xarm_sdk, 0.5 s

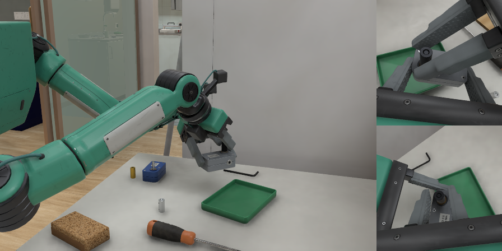R 739 -68 946, 45 55 -71, 77 -63 0, 28. L 721 -78 910, 46 -67 -58, -83 -56 0, 77. Camera 778 -948 1242, -14 95 -28, 99 14 0
right.set_servo_cartesian([738.7, -67.5, 946.4, -179.7, -44.9, 50.4])
right.set_gripper_position(213)
left.set_servo_cartesian([721.4, -78.5, 909.6, -179.9, -54.5, -56.0])
left.set_gripper_position(597)

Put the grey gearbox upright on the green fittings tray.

right.set_servo_cartesian([715.3, -96.4, 972.9, -179.8, -45.0, 50.5])
left.set_servo_cartesian([727.4, -77.9, 906.4, -180.0, -54.4, -53.9])
left.set_gripper_position(519)
